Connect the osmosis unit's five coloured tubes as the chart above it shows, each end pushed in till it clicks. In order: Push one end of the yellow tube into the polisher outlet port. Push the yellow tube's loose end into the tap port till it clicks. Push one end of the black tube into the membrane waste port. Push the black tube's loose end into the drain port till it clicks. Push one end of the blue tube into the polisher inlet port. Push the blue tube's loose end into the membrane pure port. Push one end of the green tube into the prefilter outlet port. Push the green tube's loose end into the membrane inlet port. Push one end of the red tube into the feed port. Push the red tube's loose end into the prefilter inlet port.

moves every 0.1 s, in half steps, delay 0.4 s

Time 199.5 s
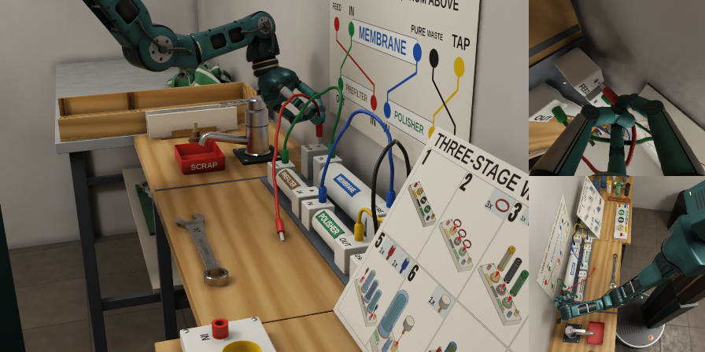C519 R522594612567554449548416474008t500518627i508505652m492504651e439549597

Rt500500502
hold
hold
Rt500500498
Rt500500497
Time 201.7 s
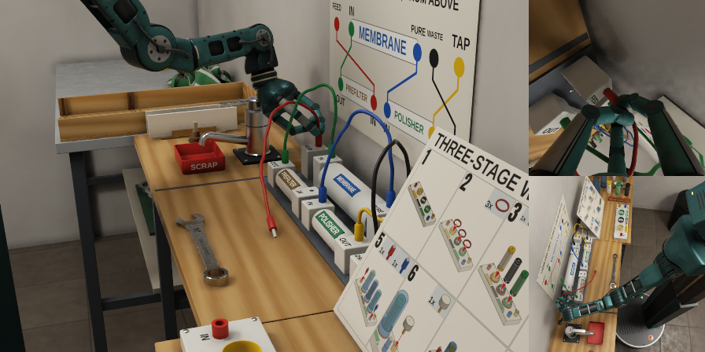C519 R521600613568553449546415474008t500517629i509505652m492505651e439549597

R501494498t500500498
R501492498
R501492498t500500499
hold
hold
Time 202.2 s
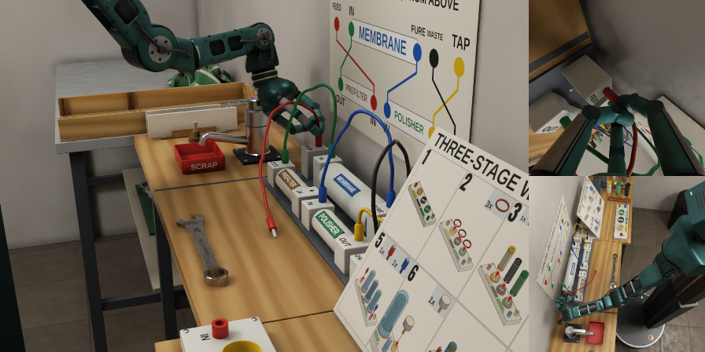C519 R521599612567554449548416474008t500518629i509505652m492504651e439549597

Rt500500501
hold
Rt500500501i498499497m498501499
Rt500499501i511506499m494504501
Rt500499502
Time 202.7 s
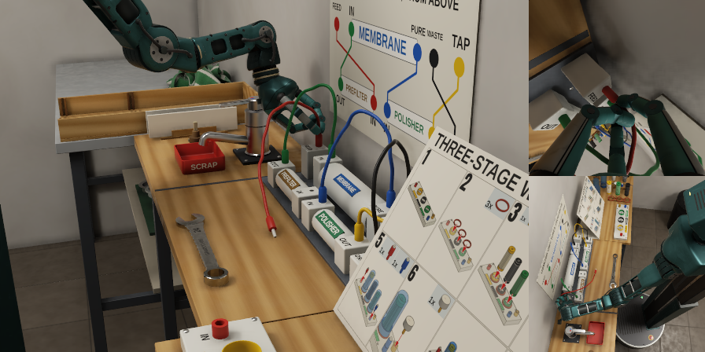C519 R521599612566555449549417474008t500518627i508505652m492504651e439549597

Rt500500501i505503501
Rt500501498i499500502
Rt500501497i497498501
hold
Rt500500499i498499500
